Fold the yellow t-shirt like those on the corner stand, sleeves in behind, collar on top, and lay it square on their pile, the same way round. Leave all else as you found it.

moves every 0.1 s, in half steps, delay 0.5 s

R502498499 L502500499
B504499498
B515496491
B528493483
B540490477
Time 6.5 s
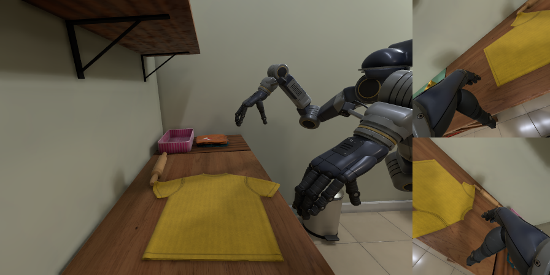C516 R547543457500600500400500493096t515488623i521606624m504606625r487607622l472604602e626545480 L555560333500600500600500507096t515512623i521394624m504394625r487393622l472396602e629560362

B546488474
B548487472
L502498499 B544488474
B536490479
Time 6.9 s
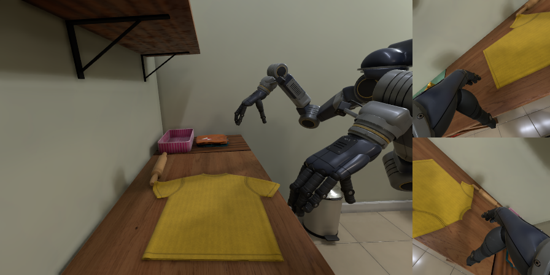C516 R546542459500600500400500495096t515488623i521606624m504606625r487607622l472604602e624545481 L552559335500600500600500506096t515512623i521394624m504394625r487393622l472396602e626560363

B524494486
B511498493
hold
hold
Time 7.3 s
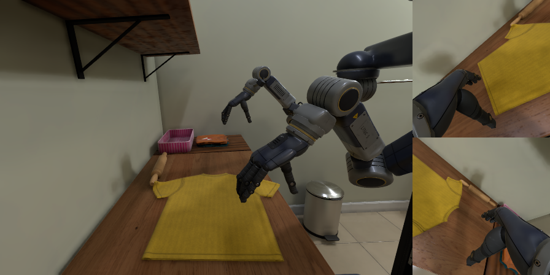C516 R533544472500600500400500501096t515488623i521606624m504606625r487607622l472604602e614545487 L531560347501600500600499499096t515512623i521394624m504394625r487393622l472396602e607560370

hold
hold
hold
hold
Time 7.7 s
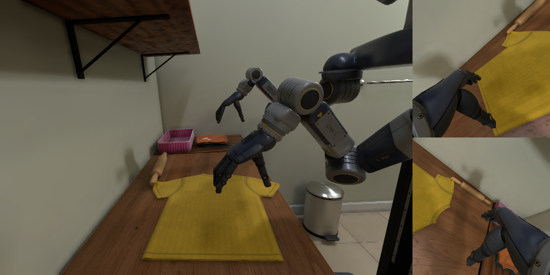C516 R527544480500600500400500506096t515488623i521606624m504606625r487607622l472604602e608545492 L518560356500600500600500494096t515512623i521394624m504394625r487393622l472396602e595560375

hold
hold
hold
R507502479500502500500t500503501i500497501m500497500r500497500l500498501 L503506495t500497501i500503501m500503500r500503500l500502501
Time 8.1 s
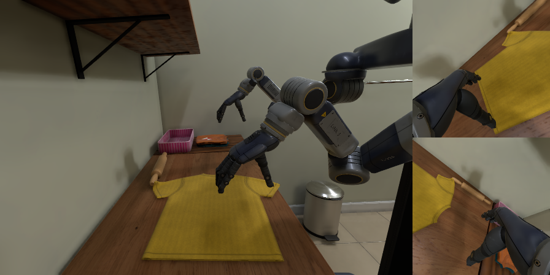C516 R528543480500600500400500506096t515488623i521606624m504606625r487607622l472604602e608545492 L519560356500600500600500494096t515512623i521394624m504394625r487393622l472396602e596560375

R515504458500506500500t500511501i500489501m500488500r500488500l500491504 L506512493t500489501i500511501m500512500r500512500l500509504
R520506445500508500500t500512501i500489501m500488500r500488500 L507514489t500488501i500511501m500512500r500512500
R522508439500508500500t500512500i500489500m500488500r500489500 L509514490t500488500i500511500m500512500r500512500
R523512436500508500500t500511500i500489500m500488500r500488500l501492503e499504498 L509518490t500489500i500511500m500512500r500512500l501508503
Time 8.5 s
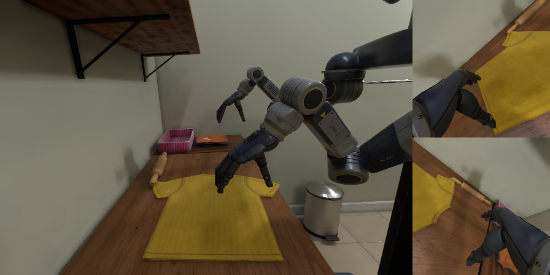C516 R528543480500600500400500506096t515488623i521606624m504606625r487607622l472604602e608545492 L519560356500600500600500494096t515512623i521394624m504394625r487393622l472396602e596560375

R524516432500510500500t500512500i500489500m500488500r500488500l501486503e505490505 L509520488t500488500i500511500m500512500r500512500l501514503
R524520430500512500500t500513500i500489500m500488500r500488500e502486509 L512522486t500487500i500511500m500512500r500512500
R525522428500512500500t500511500i500489500m500489500r500490500l500493501e496482509 L511524488t500489500i500511500m500511500r500510500l500507501
R525528426500510500500t500504500i500498500m500499500r500495500l500495500e490480508 L510524486t500496500i500502500m500501500r500505500l500505500
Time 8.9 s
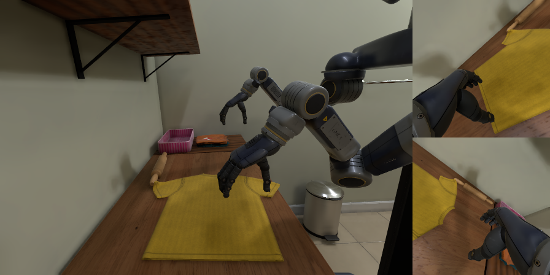C516 R530544473500600500400500510083t515498625i521595626m504596625r488596622l472597606e608547491 L520562355500600500600500494083t515502625i521405626m504404625r488404622l472403606e597562373

R523532425500512500500t501516497i500491499m500495499r500497500l500495500e481474510 L510524486t501484497i500509499m500505499r500503500l500505500
R523536425500512500500t500499500i500498500m500499500e470466511 L512526486t500501500i500502500m500501500
R522538429500512500500t501512498i500490499m500494499e461458509 L512526486t501488498i500510499m500506499
R522540431498512500500t499495501i500501500m500499500r500499500e449466499 L512526486t499505501i500499500m500501500
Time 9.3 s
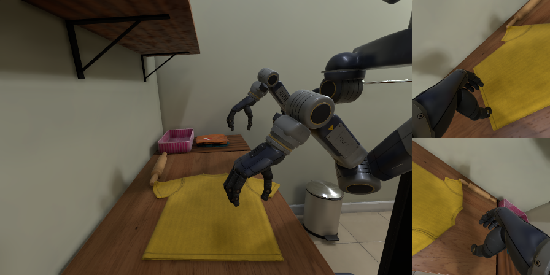C516 R536549456500600500402500519051t515514625i521580626m504580625r488580622l473582609e608546491 L522567352500600500600500494051t515486625i521420626m504421625r488420622l473418609e600566371

R519542433498514500500e433474489 L512526485
R518544437500514500500e424470483 L512526485
R515544440500512500500t500497500i500502500e420466475 L512524486i500498500
R514544444500512500500e419468469 L511524488500502500500t500501500
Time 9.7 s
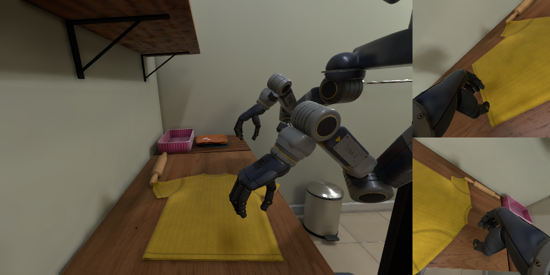C516 R540555442500600501403500526035t516524623i521573625m504575625r488576622l473578609e604540493 L524572350500600500600500494035t516476623i521427625m504425625r488424622l473422609e604570366

R513544448500512500500e420470459 L511524488
R512544452498510500500e429472455 L510522486
R511546457498508500500e439478456 L509520488
R509548463500508500500e451502457 L511518490
